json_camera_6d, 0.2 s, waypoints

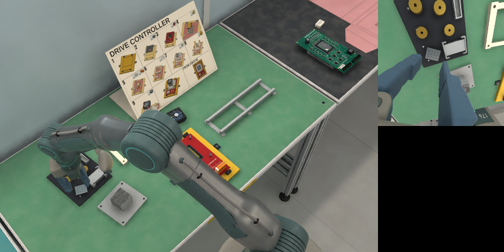R -337 179 1362, 11 56 82, 95 -32 8, 43. Base. Camera 1273, 1 -60 -80
{"arm": {"position": [-0.337, 0.179, 1.362], "rotation": [-0.305, -0.765, 0.567, 0.945, -0.315, 0.084], "gripper": 0.043}, "base": [0.000, 0.000, 0.000]}

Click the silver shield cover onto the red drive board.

{"arm": {"position": [-0.336, 0.181, 1.365], "rotation": [-0.304, -0.765, 0.567, 0.946, -0.313, 0.084], "gripper": 0.043}, "base": [0.000, 0.000, 0.000]}
